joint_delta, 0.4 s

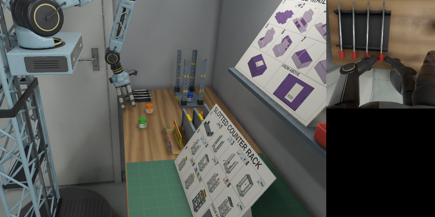R joints -40 64 19 124 47 -33 91, 380 417 830, 28 11 -95, 2 -99 -11, 19, tips 0 -22 176, 30 123 159, 0 20 178, -30 124 157. Torso joints 715. Base. Camera 349 -1068 1509, 15 88 -45, 99 -15 3

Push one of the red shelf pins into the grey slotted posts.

R504499497496499505495499t500501500i500502498m500499500r500500499 B500500500
